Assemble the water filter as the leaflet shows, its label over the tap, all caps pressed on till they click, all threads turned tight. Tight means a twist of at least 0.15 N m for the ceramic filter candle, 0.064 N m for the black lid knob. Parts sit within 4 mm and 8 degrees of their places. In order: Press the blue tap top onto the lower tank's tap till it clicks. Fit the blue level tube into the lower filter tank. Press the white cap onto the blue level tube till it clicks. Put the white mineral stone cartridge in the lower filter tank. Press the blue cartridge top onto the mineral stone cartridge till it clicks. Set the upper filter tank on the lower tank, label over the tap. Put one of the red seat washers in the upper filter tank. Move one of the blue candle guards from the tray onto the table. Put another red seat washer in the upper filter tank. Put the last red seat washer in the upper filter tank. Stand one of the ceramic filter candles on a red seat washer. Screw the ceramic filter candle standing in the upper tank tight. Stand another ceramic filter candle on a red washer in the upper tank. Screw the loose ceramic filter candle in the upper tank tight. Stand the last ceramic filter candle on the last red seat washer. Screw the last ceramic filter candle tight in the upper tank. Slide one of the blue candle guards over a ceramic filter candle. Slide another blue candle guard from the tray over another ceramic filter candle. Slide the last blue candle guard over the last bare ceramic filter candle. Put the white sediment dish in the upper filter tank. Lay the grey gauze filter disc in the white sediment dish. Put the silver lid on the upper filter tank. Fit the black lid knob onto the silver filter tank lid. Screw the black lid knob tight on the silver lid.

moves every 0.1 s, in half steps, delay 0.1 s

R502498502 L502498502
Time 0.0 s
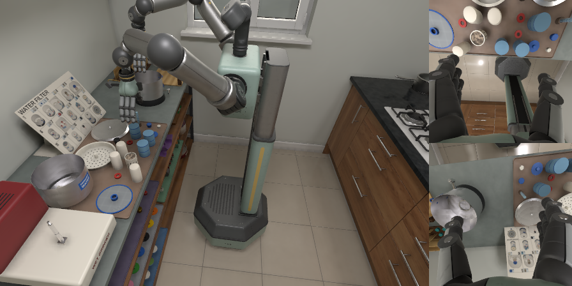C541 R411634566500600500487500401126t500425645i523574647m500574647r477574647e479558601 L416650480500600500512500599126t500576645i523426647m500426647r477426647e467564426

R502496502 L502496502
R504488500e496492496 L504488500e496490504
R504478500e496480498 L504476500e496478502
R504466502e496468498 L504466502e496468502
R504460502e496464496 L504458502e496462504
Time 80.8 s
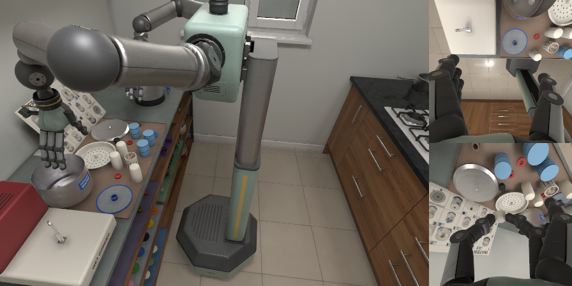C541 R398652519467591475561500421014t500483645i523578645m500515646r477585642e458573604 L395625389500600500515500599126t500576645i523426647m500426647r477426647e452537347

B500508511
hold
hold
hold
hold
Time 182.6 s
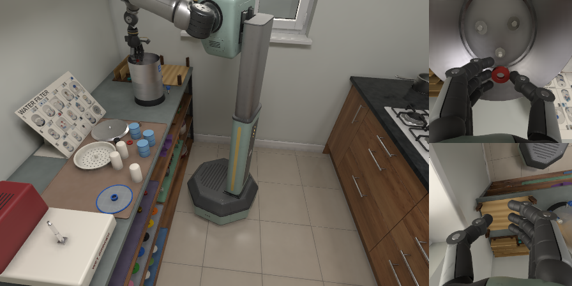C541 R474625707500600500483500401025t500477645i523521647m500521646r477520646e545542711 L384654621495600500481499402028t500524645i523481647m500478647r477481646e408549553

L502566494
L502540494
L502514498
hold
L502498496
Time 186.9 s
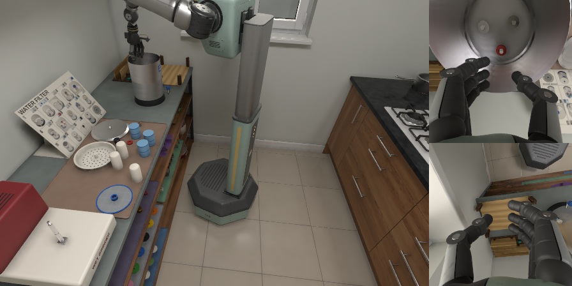C541 R474625707500600500483500401025t500477645i523521647m500521646r477520646e545542711 L385644619493600506478504403038t500528645i523474647m500473646r477474646e407545547

L511490393498558504500t500507500i500492500m500492500r500492500e493468402
L515516371500570504500t500511500i500489500m500490500r500489500e494478380
L517518369502572502500t500512500i500488500m500488500r500488500e494506372
L517518369502572502500e499526364
L517520371502572502500e509538357
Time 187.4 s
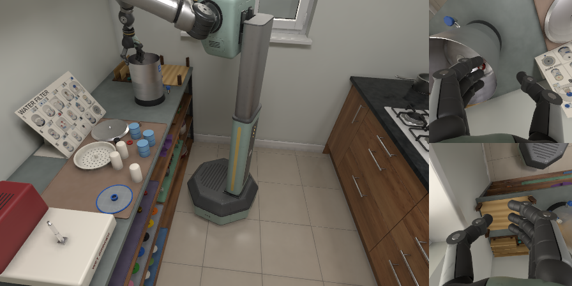C541 R474625707500600500483500401025t500477645i523521647m500521646r477520646e545542711 L388643589494599510428503431059t500539645i523462647m500462647r477462647e406538519

L518518375502572502500e519550363
L518518373502574502500e533552364
L518518373504574502500e547558367
L518518373504572502500e558552381
L515518371504572502500
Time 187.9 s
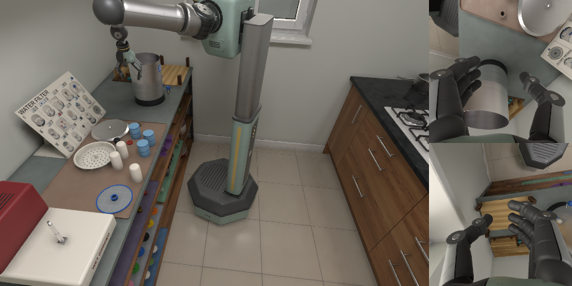C541 R474625707500600500483500401025t500477645i523521647m500521646r477520646e545542711 L392648554500599517400502493066t500542645i523459647m500459646r477459647e414551479

L516518375504572500500
L516526385504568500500
L515536395502562500500
L512552415502552500500
L507568438502538500500e513530487
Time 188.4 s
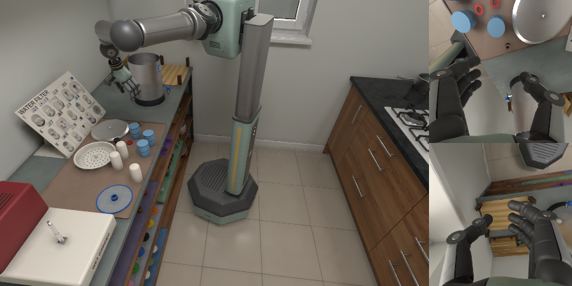C541 R474624706500600500483500401025t500477645i523521647m500521646r477520646e545542711 L396656522511598518415500553066t500542645i523459647m500459646r477459647e432564456

L504590462500524500500e492524504
L503606482498512500500
L502606492
Re498498500 L502596498e473528523
L502568500e483530517
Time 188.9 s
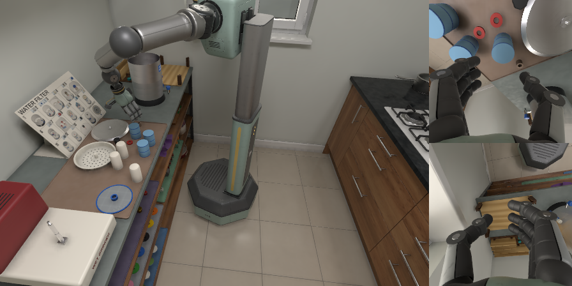C541 R474625707500600500483500401025t500477645i523521647m500521646r477520646e545542711 L397683515514598515425501566066t500542645i523459647m500459646r477459647e429570457

L504544500e489518513
L502518500e490508508
L502504500e496500504
hold
hold
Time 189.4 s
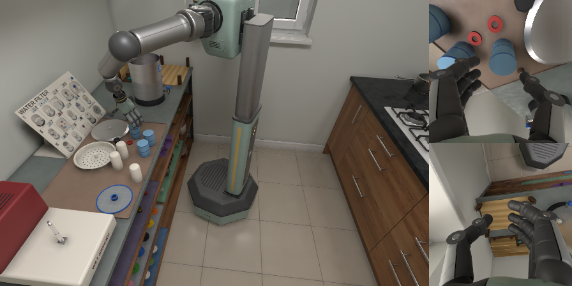C541 R474624706500600500483500401025t500477645i523521647m500521646r477520646e545542711 L397691515514598516425500566066t500542645i523459647m500459646r477459647e427574460

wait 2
L504498500
L504498502
hold
L502498502
hold
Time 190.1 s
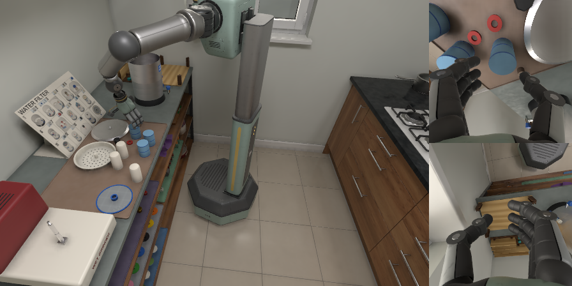C541 R474625706500600500483500401025t500477645i523521647m500521646r477520646e545542711 L397691515514598516424500566066t500542645i523459647m500459646r477459647e427574460

hold
L500518500
L498538500
L500544502
L500538502e489522515
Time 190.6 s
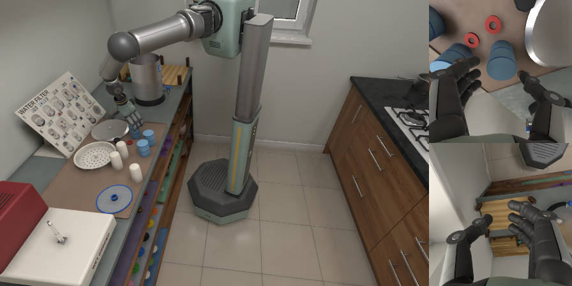C541 R474625706500600500483500401025t500477645i523521647m500521646r477520646e545542711 L397697516514598516424500566066t500542645i523459647m500459646r477459647e425576462

L500526500
L502516498
hold
hold
Lt500498500i500502500m500502500r500502500
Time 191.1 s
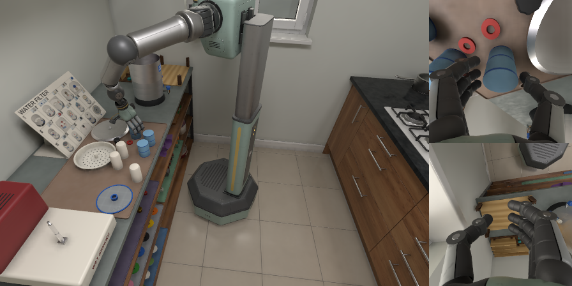C541 R474625706500600500483500401025t500477645i523521647m500521646r477520646e545542711 L396702516514598516424500566066t500542645i523459647m500459646r477459647e423579464

Lt500495500i500505500m500505500r500505500
Lt500492500i500509500m500509500r500509500
Lt500489500i500511500m500511500r500511500
Lt500492499i500504500m500504500r500504500
Lt500480495i500510498m500510498r500509498
Lt500470489i500514496m500517496r500514496
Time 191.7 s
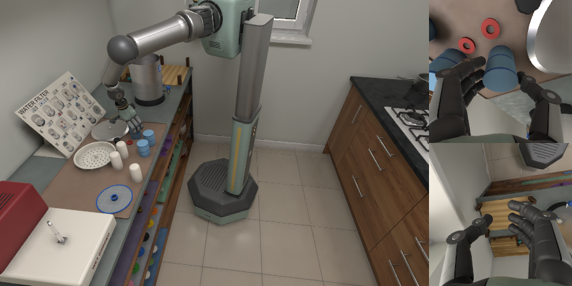C541 R474625707500600500483500401025t500477645i523521647m500521646r477520646e545542711 L396702516514598516424500566051t500535645i523468647m500466647r477468647e423579464

Lt500469488i500515496m500520495r500515496
Lt500472490i500514497m500526494r500515497
Lt500476492i500511498m500524495r500513498
Lt500478493i500510498m500523495r500511498
Lt500480494i500508498m500522496r500510498
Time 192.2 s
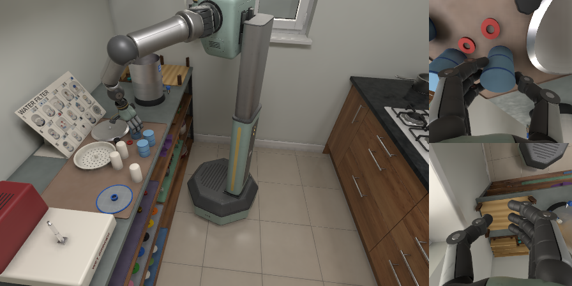C541 R474625707500600500483500401025t500477645i523521647m500521646r477520646e545542711 L396702516514598516424500566048t500530644i523473646m500464647r477472646e423579464

Lt500482495i500507498m500519496r500509498
Lt500484496i500506499m500518497r500507499
L502490500t500485496i500505499
L502480500r500506499
L502466502t500486497i500504499m500517497
L506456506500504500500m500516497r500505499
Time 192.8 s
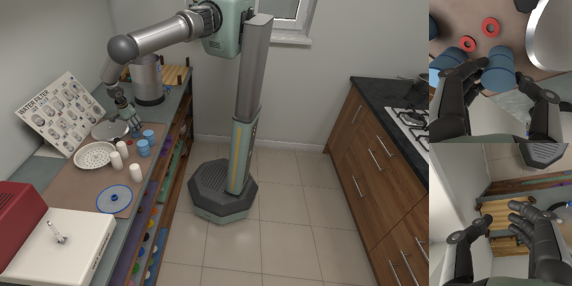C541 R474625707500600500483500401025t500477645i523521647m500521646r477520646e545542711 L396699516514598516424500566049t500531644i523473646m500465647r477472646e424578463

L513460527500510500500t500487497i500503499
L525474553500518500500
L532494580500526500500m500515497r500504499
L541506604500534500500
L546512610500536500500e438512585
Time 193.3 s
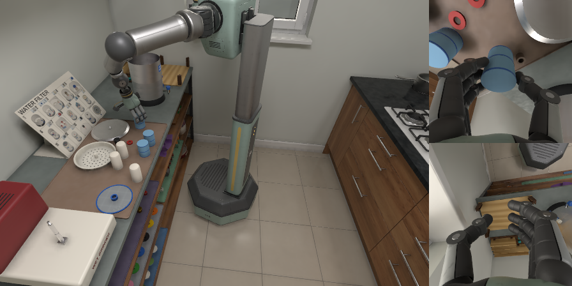C541 R474624706500600501483501401025t500477645i523521647m500521646r477520646e545542711 L402693530516598513436500577049t500531645i523473646m500465647r477472646e421577466

L548514612500536500500
L546514608500534500500
L548514610500536500500
L541512596500532500500
L534510578500526500500
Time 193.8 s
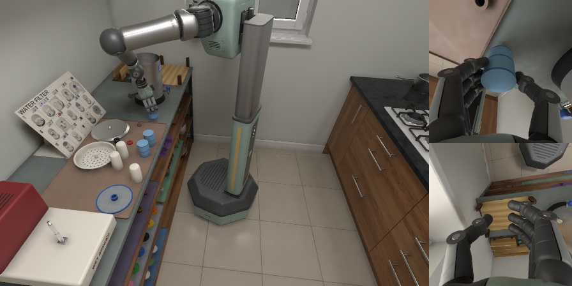C541 R474625707500600500483500401025t500477645i523521647m500521646r477520646e545542711 L415697560519598507466500594049t500531645i523473646m500465647r477472646e406582492

L523506553502518500500
L516502531502512500500
L507500512
hold
hold
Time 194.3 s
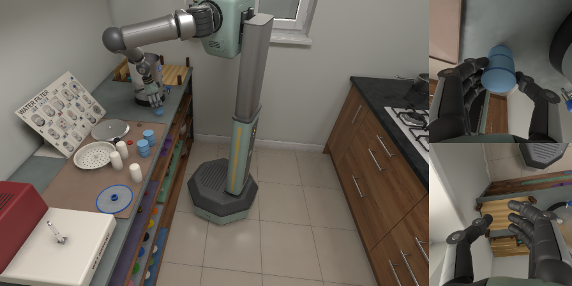C541 R474625707500600500483500401025t500477645i523521647m500521646r477520646e545542711 L419699571520598505478500598049t500531645i523473646m500465647r477472646e402585507

hold
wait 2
L502500496
L500500496
hold
hold
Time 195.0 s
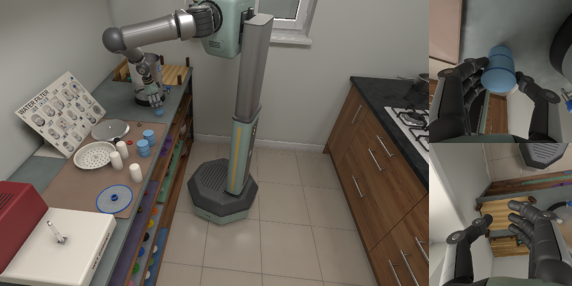C541 R474625707500600500483500401025t500477645i523521647m500521646r477520646e545542711 L419699571520598505478500597049t500531645i523473646m500465647r477472646e403585506

hold
L502502498
L502504498e497496514
L502510498498500500500e497500516
L500514500
L502518500498500500500
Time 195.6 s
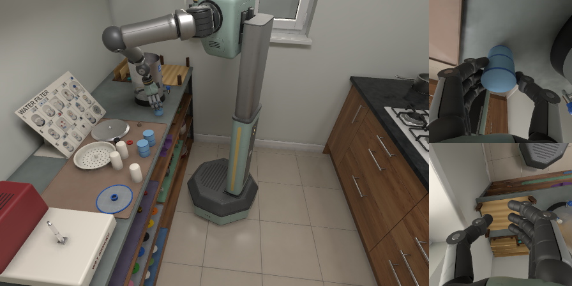C541 R474625707500600500483500401025t500477645i523521647m500521646r477520646e545542711 L419700571520598504478500597049t500531645i523473646m500465647r477472646e402585508

L502516500498500502500
L502512498498500502500
L502506498
L502504498
hold
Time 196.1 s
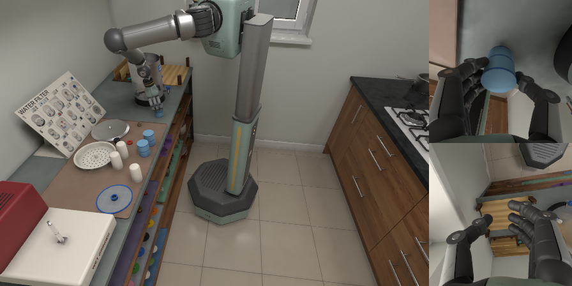C541 R474625707500600500483500401025t500477645i523521647m500521646r477520646e545542711 L419704571520598502478502597049t500531645i523473646m500465647r477472646e402587510

hold
Lt500493499i500501500m500508499r500503500
L502502498t500499500i500500501m500501500r500501500
Lt500501500i500499500m500499500r500499500
Lt500501500
Lt500501500i500499500m500499500r500499500
Lt500501500i500498500m500499500r500498500
Lt500505500i500494500m500495500r500494500
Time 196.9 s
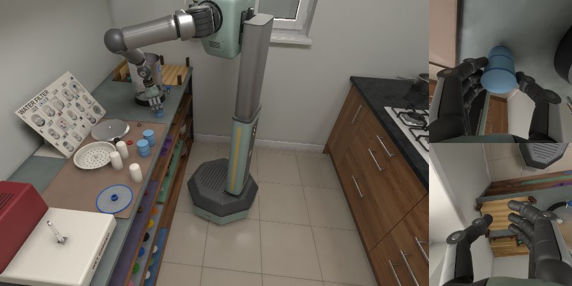C541 R474625707500600500483500401025t500477645i523521647m500521646r477520646e545542711 L419704571520598502478502597053t500533645i523472646m500463647r477471646e402588510

Lt500506500i500491500r500493500
L500498498i500493500m500497500
Lt500503500i500496501m500500499
L500486498t500501500m500502500r500498501
L502466498m500502500
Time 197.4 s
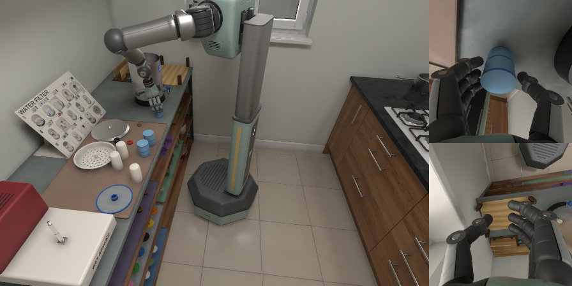C541 R474625707500600500483500401025t500477645i523521647m500521646r477520646e545542711 L419704571520598502478502597062t500539645i523464646m500459647r477464646e402588510

L502454498m500503500
L502450498
L502460498m500502500
L502482498
hold
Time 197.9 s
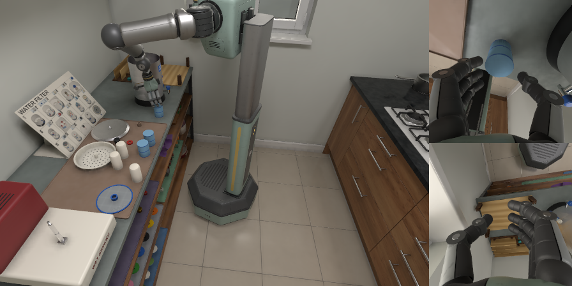C541 R474625707500600500483500401025t500477645i523521647m500521646r477520646e545542711 L419693571519598503478502597059t500539645i523463647m500462646r477463647e402582507

hold
hold
Lt500502501i500496500m500498501r500496500
Lt500511503i500485501m500489502r500485501
Lt500521503i500456496m500476502r500456495
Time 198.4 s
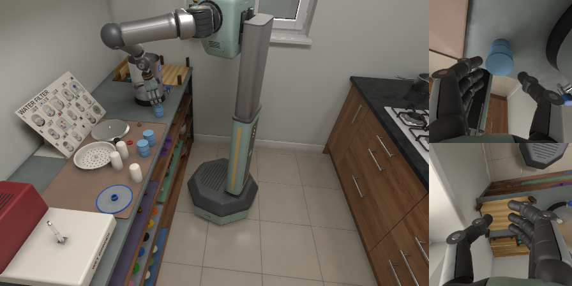C541 R474625707500600500483500401025t500477645i523521647m500521646r477520646e545542711 L419693571520598503478502597060t500540645i523462647m500462647r477461647e402582507

Lt500530501i500448489m500469500r500448489
Lt500528498i500458487m500473498r500457487
Li500477488r500477488
Lt500511497i500488492r500488491
Lt500505498i500490493r500494495
